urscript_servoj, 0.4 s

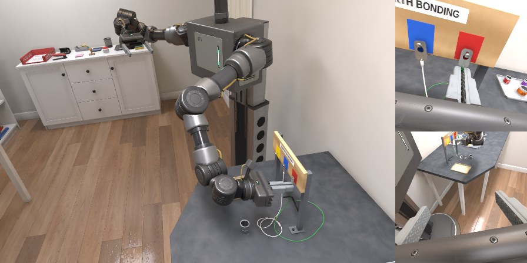R joints 63 74 -26 129 -60 48 -105, 364 -250 1231, -3 88 -48, 99 11 13, 110. L joints 82 5 135 76 -28 67 105, 308 644 967, -89 44 -14, 44 90 0, 3. Torso joints 771. Camera 858 1046 1606, -43 -73 -54, -83 56 -9
servoj([1.0984, 1.2866, -0.4609, 2.2582, -1.0396, 0.8315, -1.8405]) # right
rq_move(0) # right
servoj([1.4329, 0.0956, 2.3606, 1.3317, -0.4868, 1.1702, 1.8313]) # left
rq_move(247) # left
set_torso([0.771])

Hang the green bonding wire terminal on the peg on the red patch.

servoj([1.4269, 0.0999, 2.3646, 1.3232, -0.4869, 1.1720, 1.8349]) # left
